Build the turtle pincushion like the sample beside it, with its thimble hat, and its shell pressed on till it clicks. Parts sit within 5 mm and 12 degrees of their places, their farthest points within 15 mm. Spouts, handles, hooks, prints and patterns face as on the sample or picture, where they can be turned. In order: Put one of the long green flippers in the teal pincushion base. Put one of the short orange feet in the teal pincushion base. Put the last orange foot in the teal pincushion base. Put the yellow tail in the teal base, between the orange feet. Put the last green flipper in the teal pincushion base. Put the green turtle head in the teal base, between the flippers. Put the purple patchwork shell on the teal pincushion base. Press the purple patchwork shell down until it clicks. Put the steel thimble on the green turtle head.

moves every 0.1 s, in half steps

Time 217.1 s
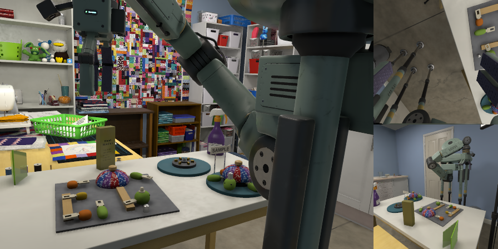C510 R464509371498600497483503599120e510491438

hold
B501499500
B502495500
B505490500
B508484500
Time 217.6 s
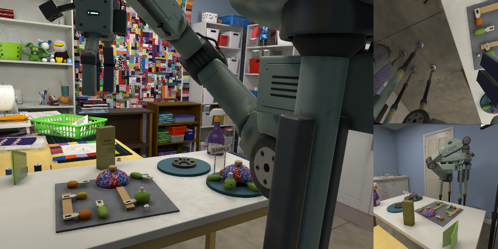C510 R465509372498600497483503599120e511491440

B510480500
B512475500
B514472500
B516467500
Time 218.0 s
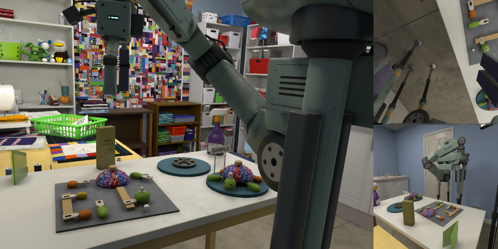C510 R469509380498600497483503599120e517491449

B518464500
B519461500
B520459500
B521456500
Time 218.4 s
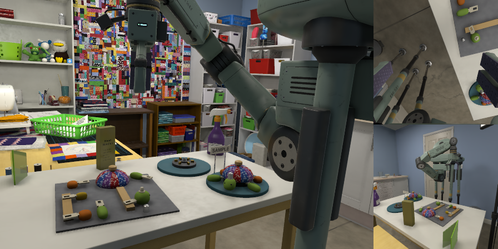C510 R480509397498600497483503599120e526491464

B522456500
B522456500
B522456500
B522456500
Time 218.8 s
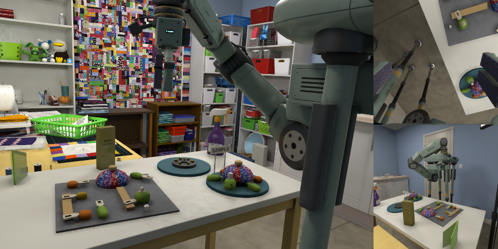C510 R491509415498600497483503599120e537491482

B521457499
B520459499
B520460500
B518464500
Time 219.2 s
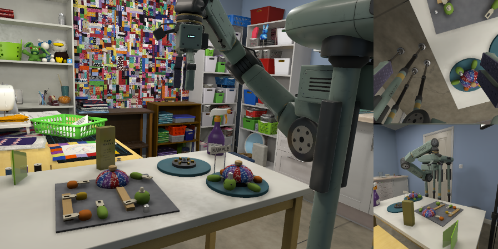C510 R502509431498600497483503599120e548491498

B517467500
B514472500
B512476500
B510479500
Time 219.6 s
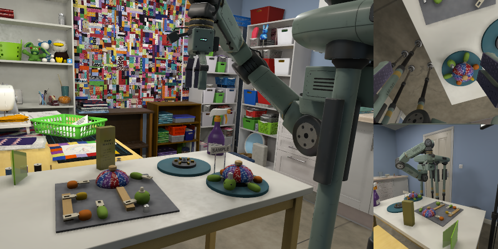C510 R508509442498600497483503599120e555491510

B508484500
B505489500
B502495500
hold
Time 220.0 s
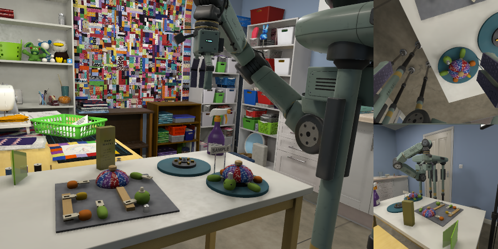C510 R512509448498600497483503599120e558491515

hold
hold
hold
R498504501500500500460
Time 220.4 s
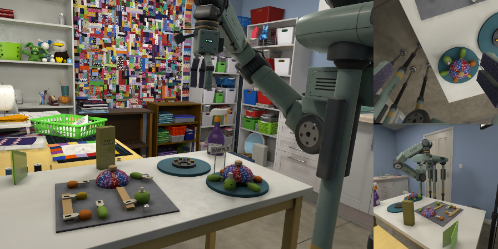C510 R512509448498600497483503599120e558491515

R485520510499506506460
R468540521500512510460
R451562532500518516460
R444574538500522518460
